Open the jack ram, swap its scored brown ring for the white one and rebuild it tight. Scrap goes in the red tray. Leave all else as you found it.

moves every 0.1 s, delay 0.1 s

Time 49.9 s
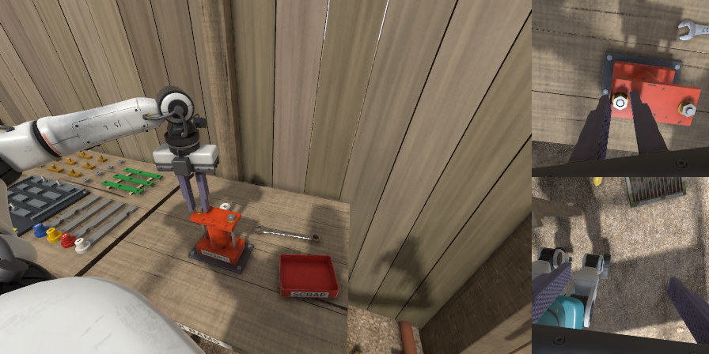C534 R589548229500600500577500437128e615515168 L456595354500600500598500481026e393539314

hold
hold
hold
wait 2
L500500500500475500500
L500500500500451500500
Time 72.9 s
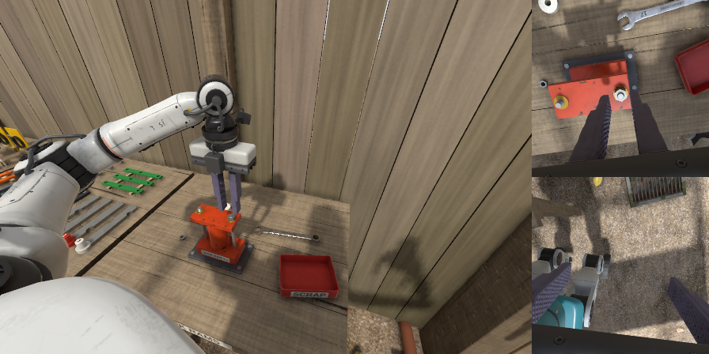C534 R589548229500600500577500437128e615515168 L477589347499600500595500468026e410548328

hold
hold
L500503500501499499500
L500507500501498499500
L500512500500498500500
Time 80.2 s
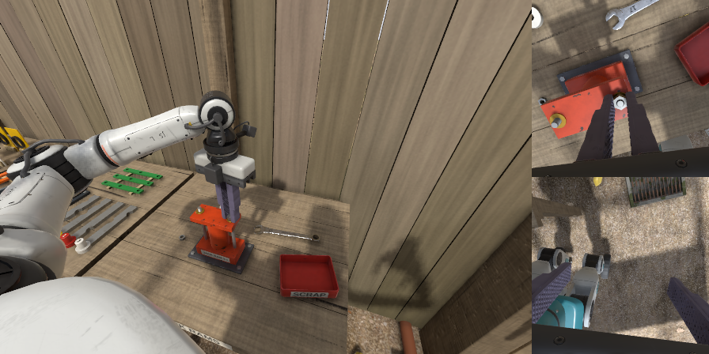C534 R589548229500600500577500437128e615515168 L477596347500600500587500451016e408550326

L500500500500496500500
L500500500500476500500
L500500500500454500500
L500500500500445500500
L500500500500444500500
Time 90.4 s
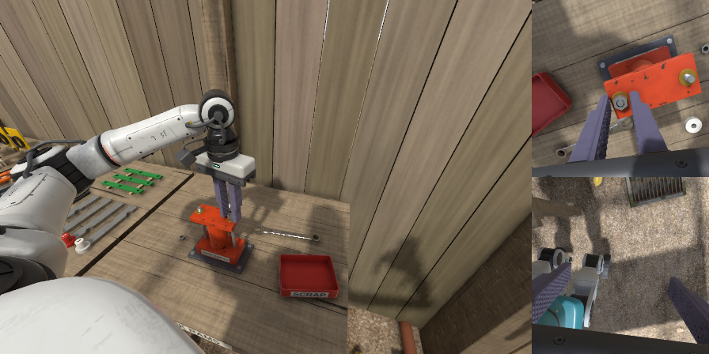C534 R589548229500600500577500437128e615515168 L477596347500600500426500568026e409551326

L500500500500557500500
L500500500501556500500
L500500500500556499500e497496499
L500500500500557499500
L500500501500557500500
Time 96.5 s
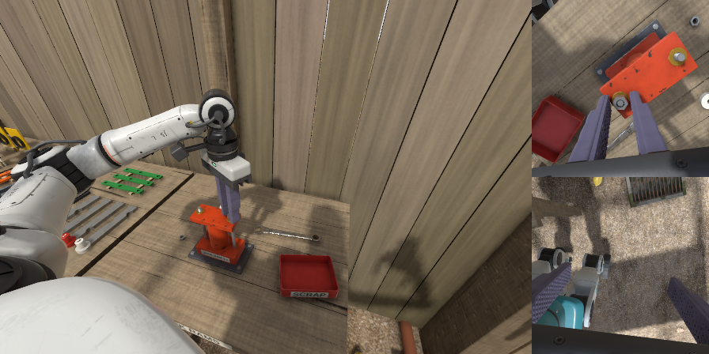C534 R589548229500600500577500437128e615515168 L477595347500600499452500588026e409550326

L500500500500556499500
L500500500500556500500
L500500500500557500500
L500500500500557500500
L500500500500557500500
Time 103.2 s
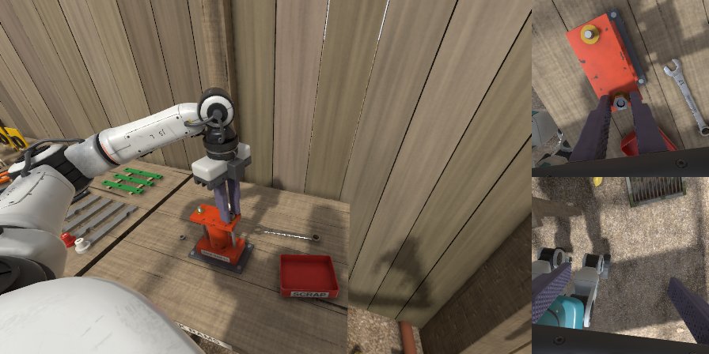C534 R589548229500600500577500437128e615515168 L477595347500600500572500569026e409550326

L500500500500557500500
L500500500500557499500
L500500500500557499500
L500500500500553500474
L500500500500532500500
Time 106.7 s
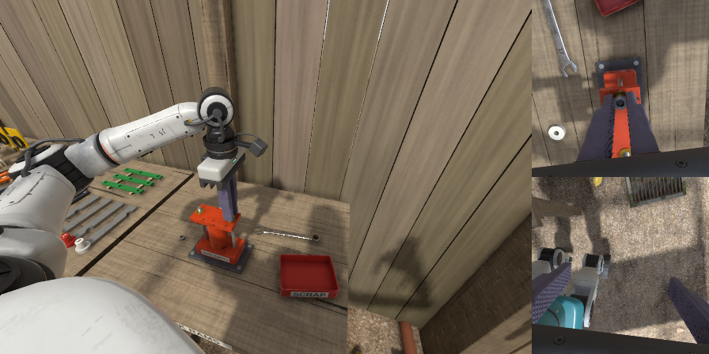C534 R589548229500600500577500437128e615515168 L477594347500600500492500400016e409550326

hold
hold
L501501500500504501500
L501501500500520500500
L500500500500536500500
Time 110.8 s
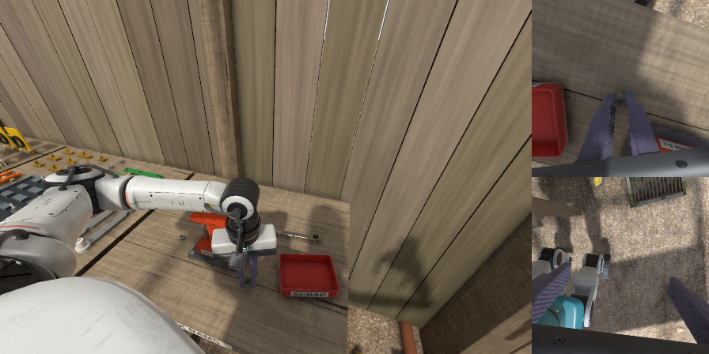C534 R589547229500600500577500437128e615515168 L488629323500600499401500488016e413561327

hold
L500500500
hold
L500503500
L500506500501500500500
L500509500
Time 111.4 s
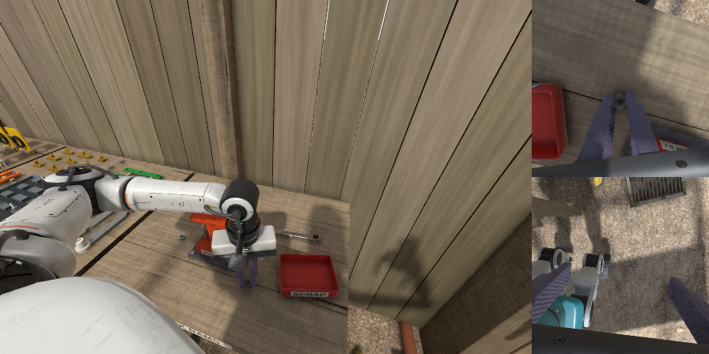C534 R589547229500600500577500437128e615515168 L488630323500600500401500487016e413561326

L501511500
L501509500
L500505500500500500514
hold
hold
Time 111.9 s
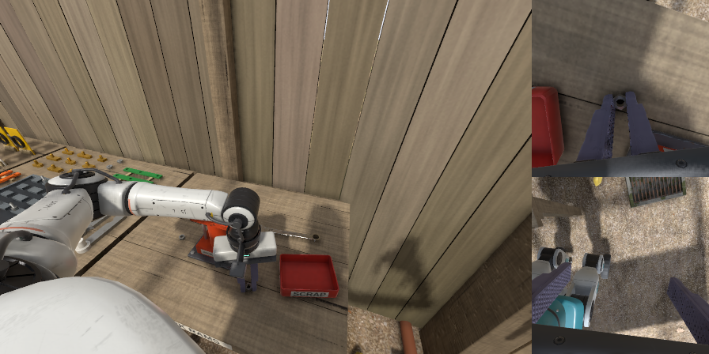C534 R589547229500600500577500437128e615515168 L489634323500600500401500487016e414563326

hold
hold
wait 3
L500499500
L500495500500500500540
L500483501500501500540
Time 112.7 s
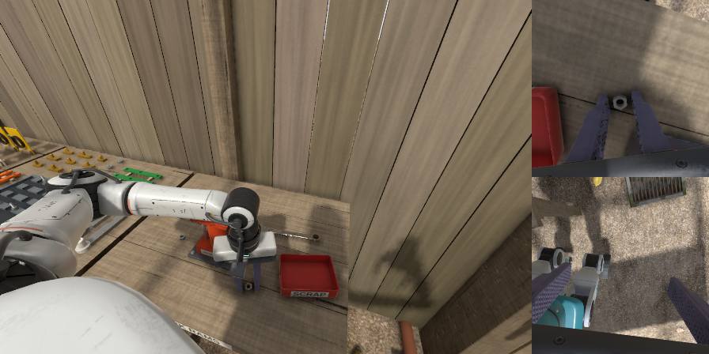C534 R589547229500600500577500437128e615515168 L488633323500600500401500487030e414562326

L499470502500503500540
L496457504500509500540
L494448508500517500540
L491444511499524500521e495477502
L489444513499528500500e495477501
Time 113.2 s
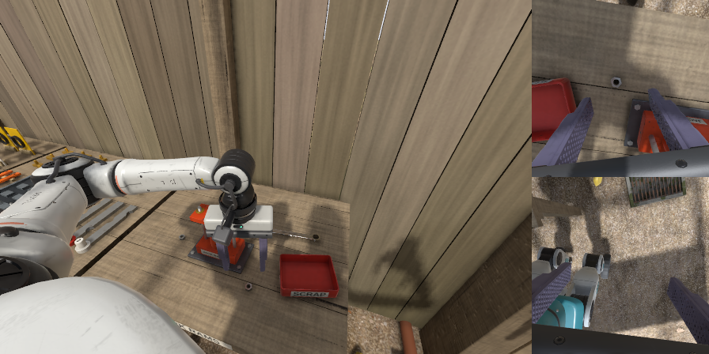C534 R589548229500600500577500437128e615515168 L485606327500600500402500518076e411554327

L488450516500533500500
L486460518500538500500
L483475521500544500500
L481488524500549501500
L481496525500552500500
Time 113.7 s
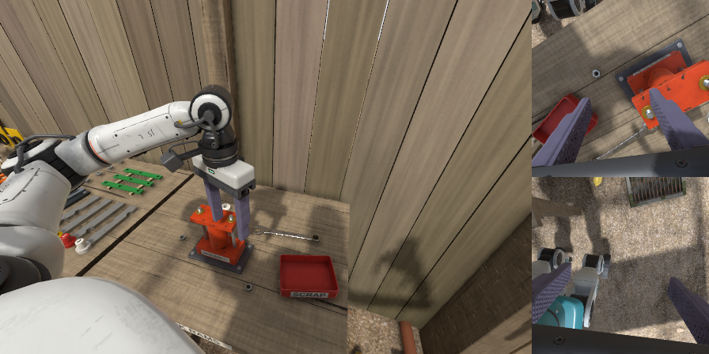C534 R589548229500600500577500437128e615515167 L477590337500600500438500578076e407547326

L481498525501552500500
L481499524501551500500
L482501522501548500500
L487504517501536500500
L492505510500522500500
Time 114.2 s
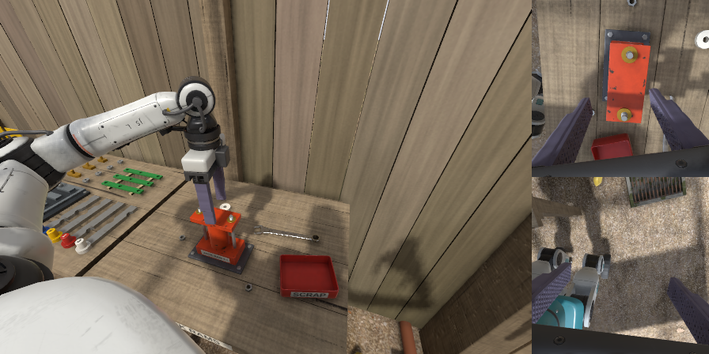C534 R589548229500600500577500437128e615515167 L467591350500600500525500597076e401544321

L496505505500511500500
hold
hold
hold
L500504500
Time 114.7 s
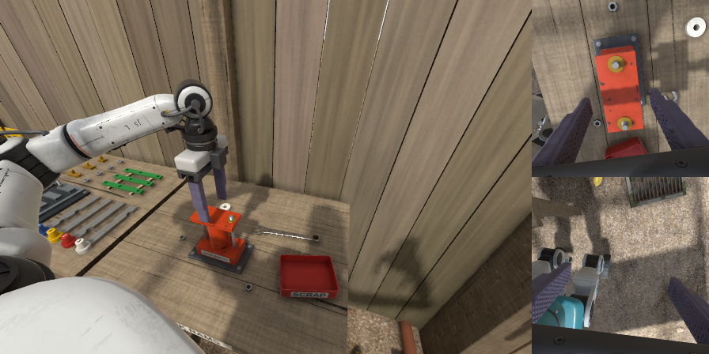C534 R589548229500600500577500437128e615515167 L467592351500600500531500595076e400544321

L499509500500501501500
L499515500
L500519500
L500516500
L500508500500500499460
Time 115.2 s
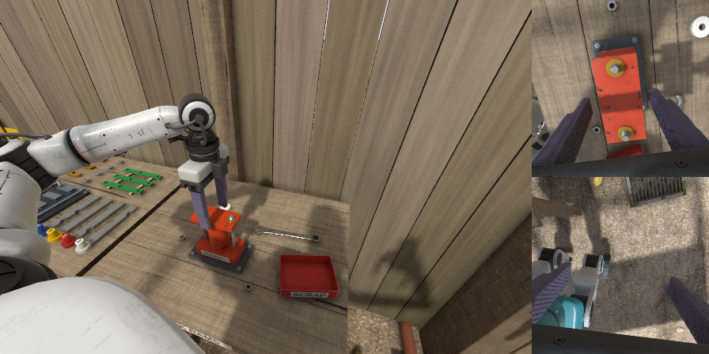C534 R589548229500600500577500437128e615515167 L466600351499600500532500595076e400545320

L500503500500500499460
L500501499500500500460
hold
hold
L500500500500500500460
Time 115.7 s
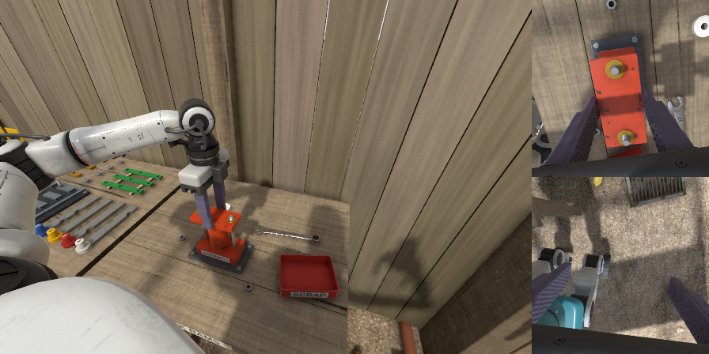C534 R589548229500600500577500437128e615515167 L466600351500600500532500595056e399545320

L500500500500500500490
L500500500500500500490
L500500500500500500490
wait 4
L500499500
L500497500
L500490500
L500481500
L500469500
L498460500
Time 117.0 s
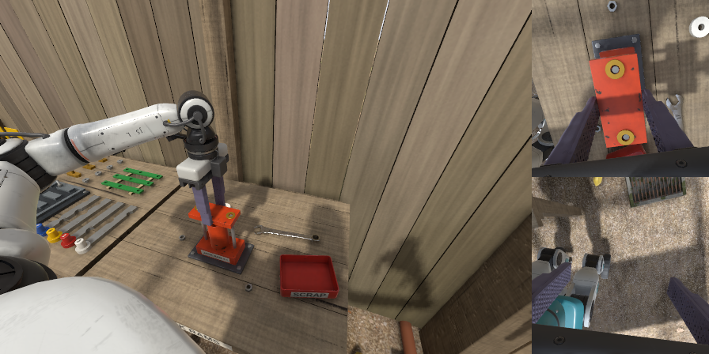C534 R589548229500600500577500437128e615515167 L466593350500600500532500595056e400544320

L492462499
L484472498
L472488497
L462503496
L457514496e465477460
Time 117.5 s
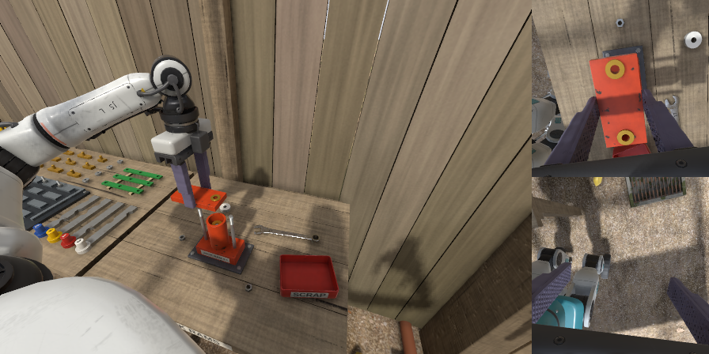C534 R589548229500600500577500437128e615515167 L454583349500600500532500595056e392538313

L457522496e471478459
L462530496e478480463
L466536496e485483470
L469540497e491487478
L472542497e494491484
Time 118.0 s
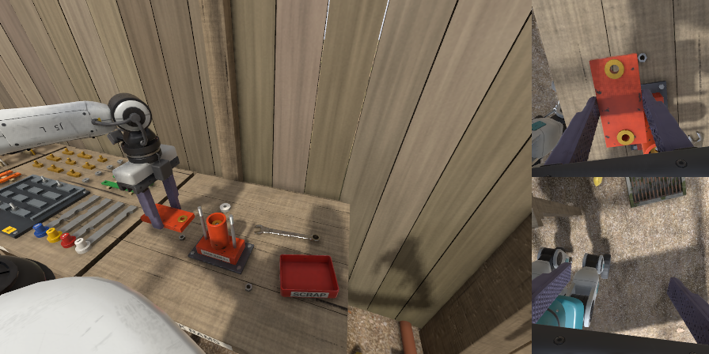C534 R589548229500600500577500437128e615515167 L434602347500600500532500595056e381527294

L474542498e497495491
L475541498
L478536497
L482530497
L489520499
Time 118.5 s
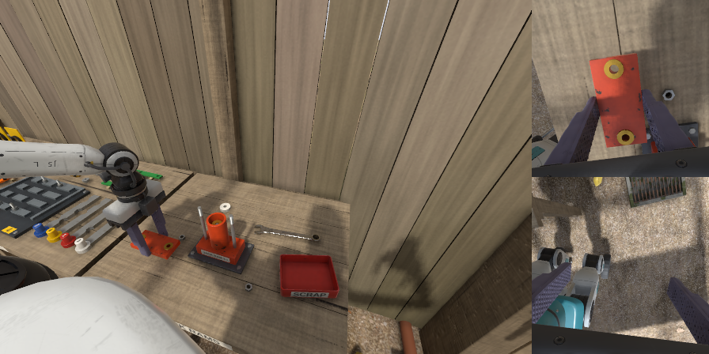C534 R589548229500600500577500437128e615515167 L421625346500600500532500595056e381525292

L495511499
L499503500
L500499500
hold
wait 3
L500497498
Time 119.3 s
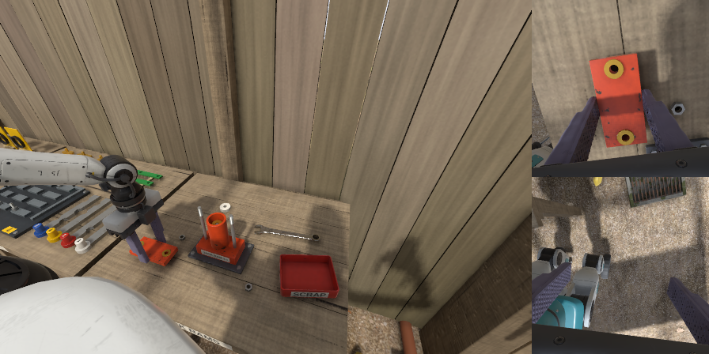C534 R589548229500600500577500437128e615515167 L420629346500600500532500595056e381526293

hold
hold
hold
L501500500
L501503500501499500500
L500507500
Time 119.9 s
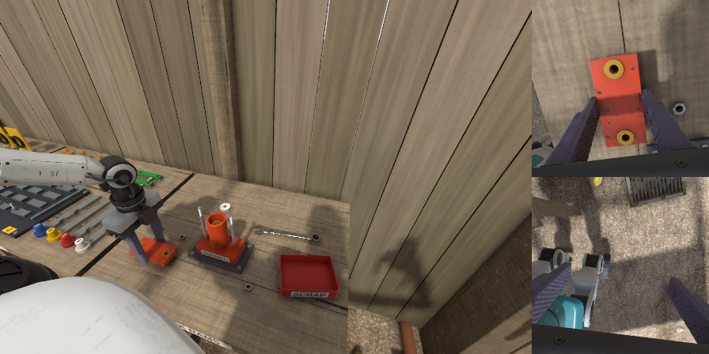C534 R589548229500600500577500437128e615515167 L420629346500600500531500595056e381526293

L501509500500500500500
L501507501
L500504500500500500520
L500501500
hold
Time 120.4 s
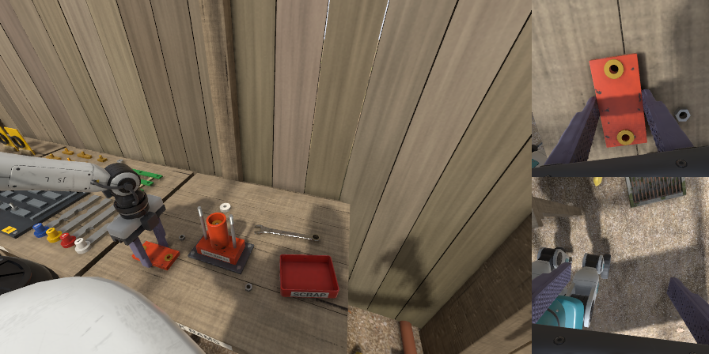C534 R589548229500600500577500437128e615515167 L420634346500600500531500595059e382527295

L500500499
hold
hold
hold
L500498500
L500494500500500500496
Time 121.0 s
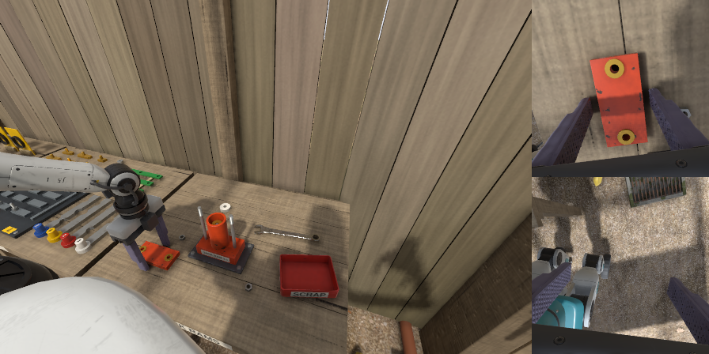C534 R589548229500600500577500437128e615515167 L420633346500600500531500595076e382526295

L501484500
L503473500
L509463501e496498490
L518456502e497501494
L528454503e501504504
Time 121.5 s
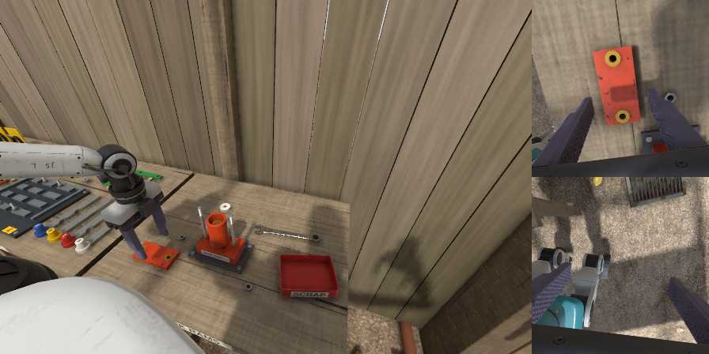C534 R589548229500600500577500437128e615515168 L426614347500600501531499595072e380525290

L535454503e505508514
L539454504e508513522
L541456504
L544465504
L546476504
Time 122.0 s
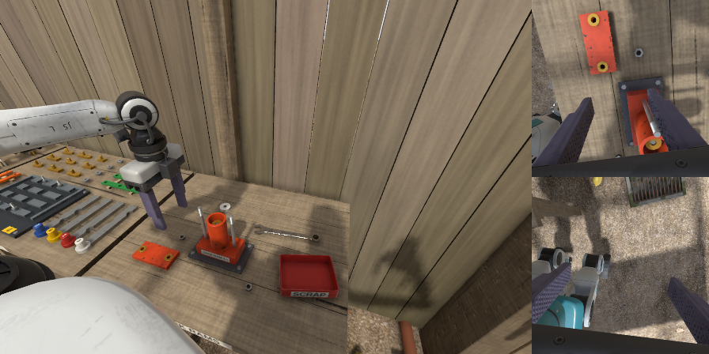C534 R589548229500600500577500437128e615515168 L445593349500600501531499595072e386532303

L549493504
L548508505
L536514504
L521513502
L509508500
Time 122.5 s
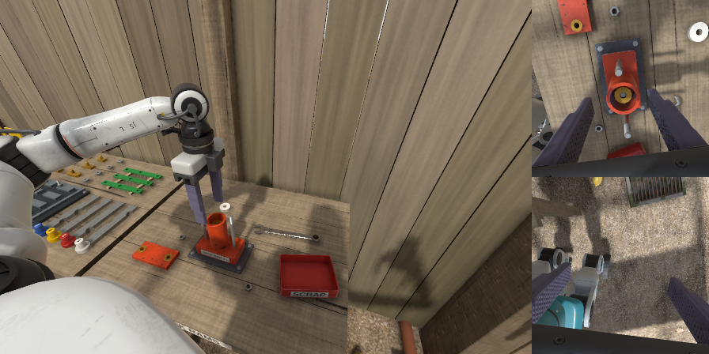C534 R589548229500600500577500437128e615515167 L466595351499600500531500595072e400544320

L503504500
hold
L500500500
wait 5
L500500501
hold
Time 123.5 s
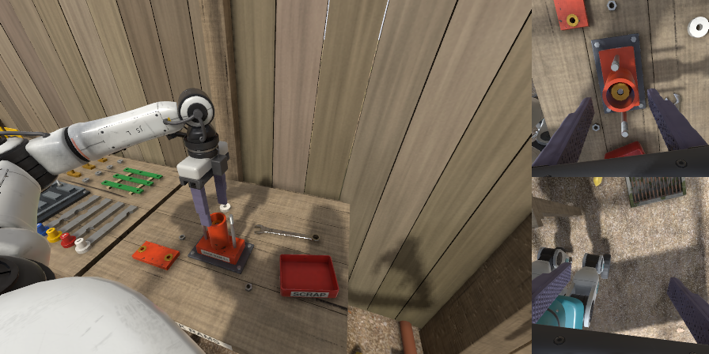C534 R589548229500600500577500437128e615515168 L467596351500600501531500595072e400544320

hold
hold
L499505500
L499511499
L499518499
L500523500499500500500
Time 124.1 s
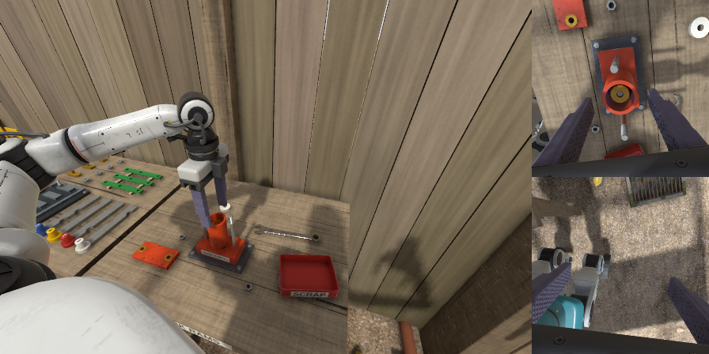C534 R589548229500600500577500437128e615515168 L466599351500600501531500595072e399544320

L500519500
L500510500500500500460
L499504500501500500460
L499501500500500500460
L500500500500500500460
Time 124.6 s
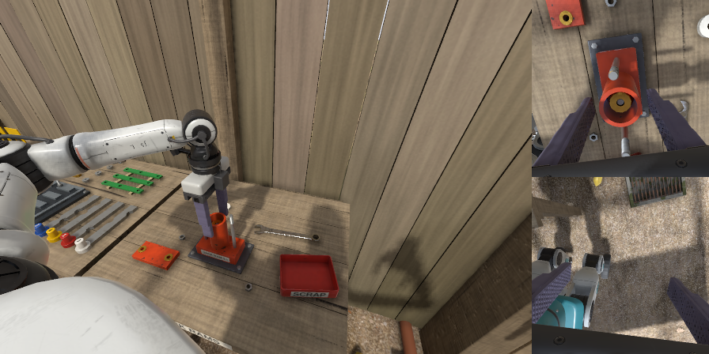C534 R589548229500600500577500437128e615515168 L466606351500600500531500595052e399545319

L500500499500500500490
L500500500500500500490
L500500500500500500490
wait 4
L500498500
L500494500
L500482500
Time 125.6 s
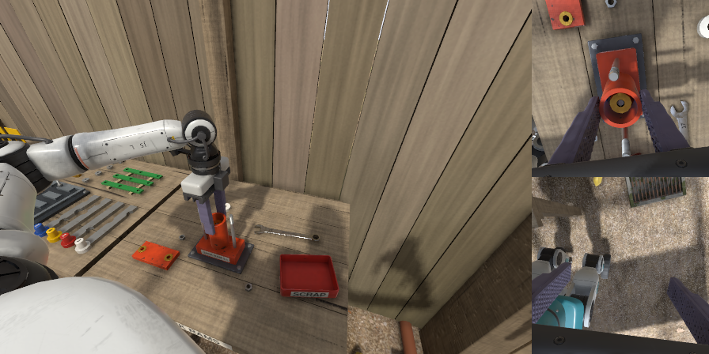C534 R589548229500600500577500437128e615515167 L466606351500600500531500595052e399545319

L501469500
L501458500
L501451500
L501453501
L502459503500500500500e513494511
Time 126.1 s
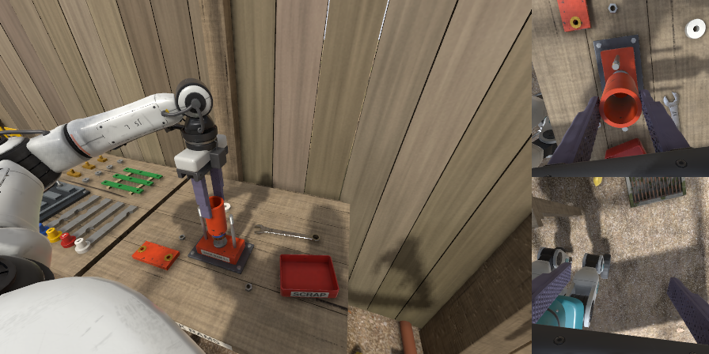C534 R589548229500600500577500437128e615515167 L466586351500600500531500595052e403544323

L506477512e514494511
L511498523
L515518532
L518532539
L520539542
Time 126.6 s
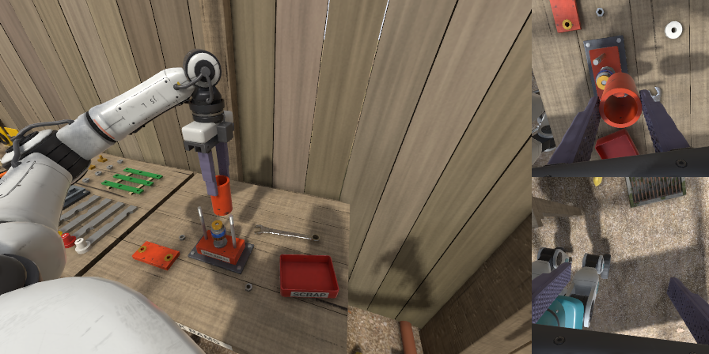C534 R589548229500600500577500437128e615515167 L472584362500600499531501595052e413546329

L520540543
L519539541
L518538538
L513531529
L508522519
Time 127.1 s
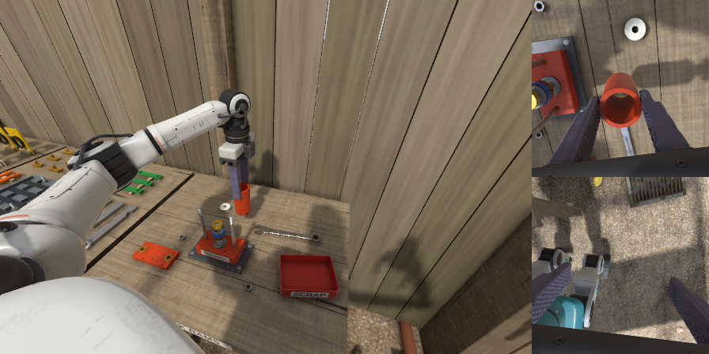C534 R589548229500600500577500437128e615515167 L482606384499600499531501595052e429553335

L504512509
L501504503
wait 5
L500497499
hold
hold
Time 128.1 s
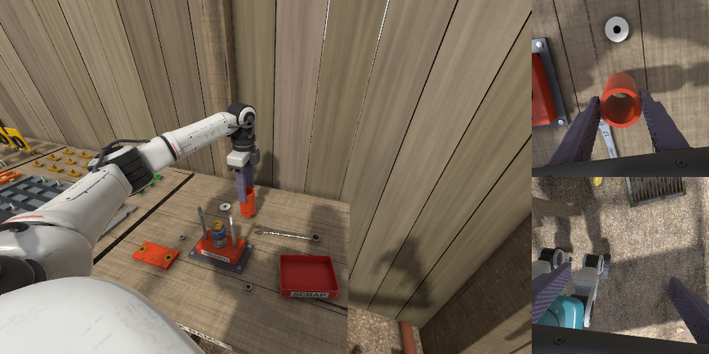C534 R589548229500600500577500437128e615515167 L483611388500600500531500595052e431554335

L501500499
L501504499
L501508500
L500510500
L500507500
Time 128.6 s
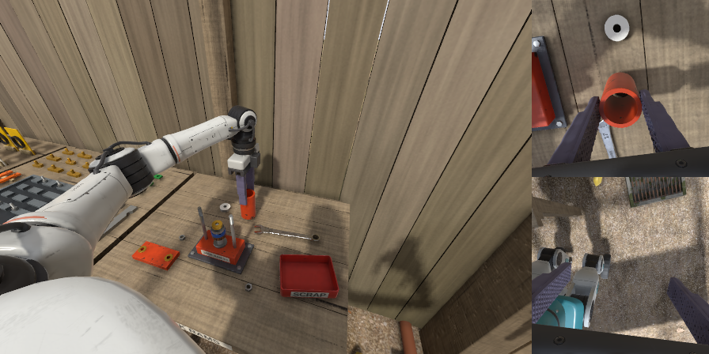C534 R589548229500600500577500437128e615515167 L483615388500600500531500595052e431556335

L500504499500500500520
hold
hold
L500501500
hold
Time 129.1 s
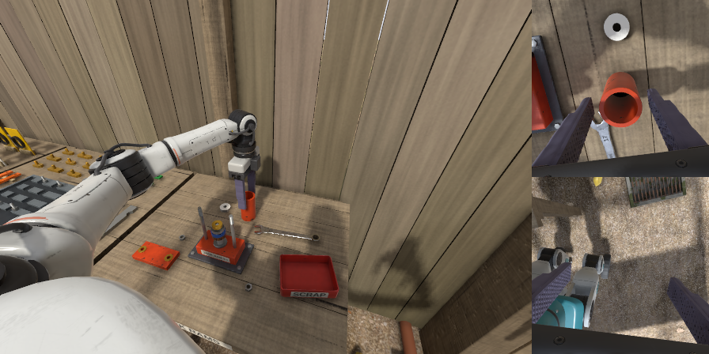C534 R589548229500600500577500437128e615515168 L484616388500600500531500595072e431556335

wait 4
L500501500
hold
hold
hold
L500498500
L500494500500500500464
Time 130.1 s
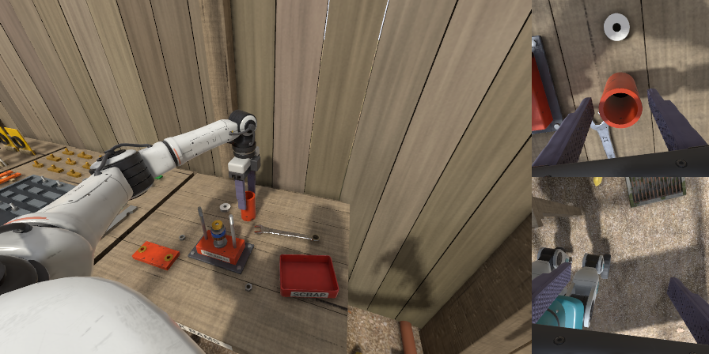C534 R589548229500600500577500437128e615515168 L484616388500600500531500595072e431556335

L500483500
L499471500500502500500
L498465496500507500500
L496464490500514500500
L491472480500529500500
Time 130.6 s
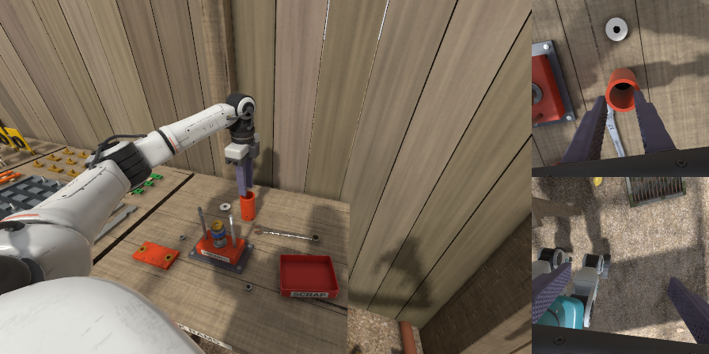C534 R589548229500600500577500437128e615515168 L482600385500600500547500588036e430551336

L486482470500542500500
L483488464500549500500
L482490462499553500500
L482490461499555500500
L483490461499554500500
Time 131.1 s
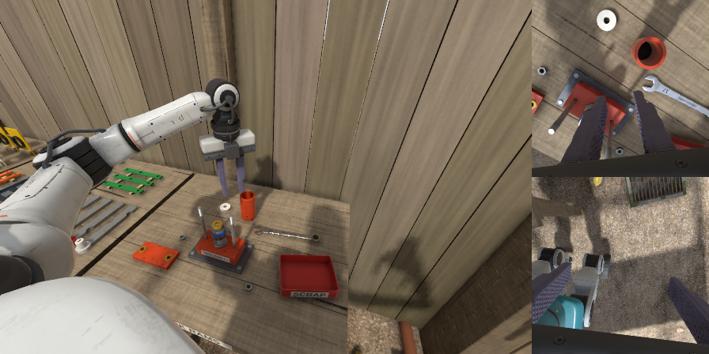C534 R589548229500600500577500437128e615515168 L474593367500600501598500520036e412547329

L483492462499552500500
L484494466499548500500
L489498475499535501500
L494503485498521501500
L497504493498510500500
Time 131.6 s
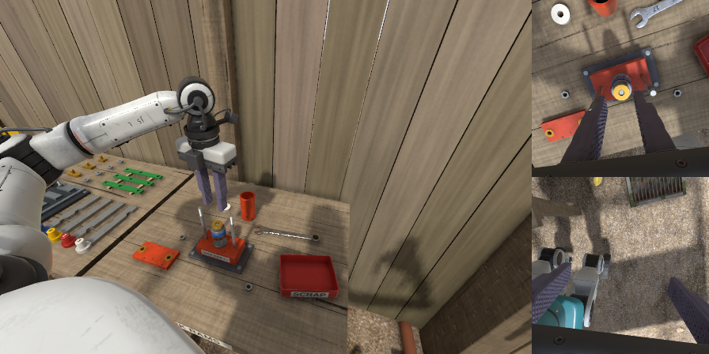C534 R589548229500600500577500437128e615515168 L467591351500600501585500448036e401543321

L499502498499503500500
L500501500
hold
hold
hold
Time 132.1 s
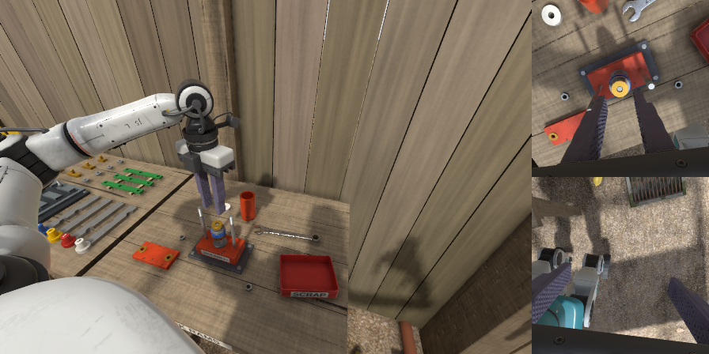C534 R589548229500600500577500437128e615515168 L467592351500600500584500445036e401543321

L499505500
L499511500501501500500
L500520500
L500526500
L500528500
